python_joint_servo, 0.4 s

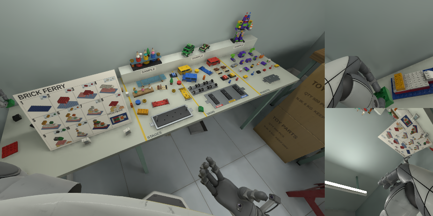R joints -43 20 -23 127 -39 63 -129, 228 -132 334, 13 28 95, 43 85 -31, 104, tips 9 -10 133, 25 112 135, 7 113 135, -11 113 131. L joints 22 110 -79 91 36 -8 104, 406 814 186, 5 -6 -100, -70 -72 1, 5, tips 17 -36 122, 18 -67 123, 7 -47 73, -11 -45 64. Torso joints 810. Base. Camera 124 18 701, 60 11 -80, 19 -98 0
right.servo_j([-0.754, 0.348, -0.408, 2.211, -0.676, 1.092, -2.249])
right.gripper.move(0.104)
right.move_thumb(0.009, -0.010, 0.133)
right.move_index(0.025, 0.112, 0.135)
right.move_middle(0.007, 0.113, 0.135)
right.move_ring(-0.011, 0.113, 0.131)
left.servo_j([0.379, 1.924, -1.386, 1.596, 0.634, -0.132, 1.810])
left.gripper.move(0.005)
left.move_thumb(0.017, -0.036, 0.122)
left.move_index(0.018, -0.067, 0.123)
left.move_middle(0.007, -0.047, 0.073)
left.move_ring(-0.011, -0.045, 0.064)
torso.move(0.810)
base.move(0.000, 0.000, 0.000)

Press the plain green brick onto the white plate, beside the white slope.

right.servo_j([-0.758, 0.352, -0.402, 2.209, -0.667, 1.102, -2.251])
left.servo_j([0.379, 1.934, -1.388, 1.607, 0.602, -0.135, 1.843])
left.gripper.move(0.001)
left.move_thumb(0.017, -0.039, 0.121)
left.move_index(0.018, -0.064, 0.123)
left.move_middle(0.007, -0.047, 0.072)
base.move(0.033, 0.064, -0.093)
